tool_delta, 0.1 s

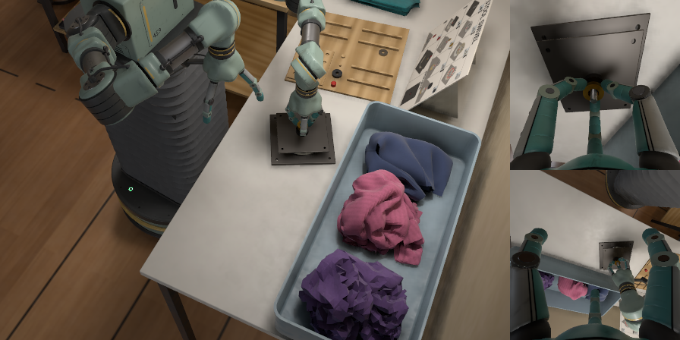R -91 994 872, 0 100 0, 54 0 84, 142, tips 0 -82 147, 71 41 147, -71 41 147. L 116 1257 986, 0 100 0, 90 0 43, 25, tips 0 19 146, 19 -11 146, -18 -10 146. Base. Camera 2110, -2 83 55, 100 2 0

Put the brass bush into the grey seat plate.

R500500500500500500500 L500500506500500500485t501492497i488507494m511505495 B500500500
